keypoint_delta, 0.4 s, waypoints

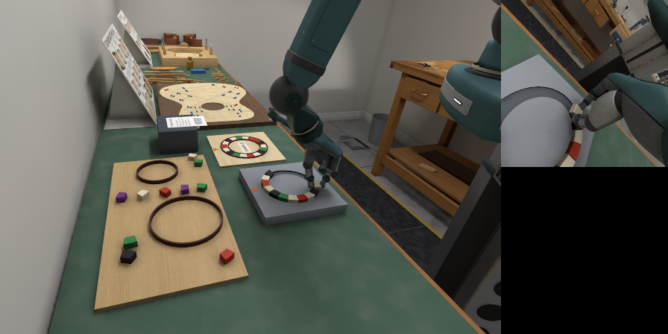R 185 383 588, -2 99 -11, 96 5 29, 6, tips 17 31 124, 16 59 125, 6 44 65. Base. Camera 429, 3 51 86, 100 -6 0

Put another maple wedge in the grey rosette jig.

R501501514506500502494499498t499506498i501494498m500500500 B500500500
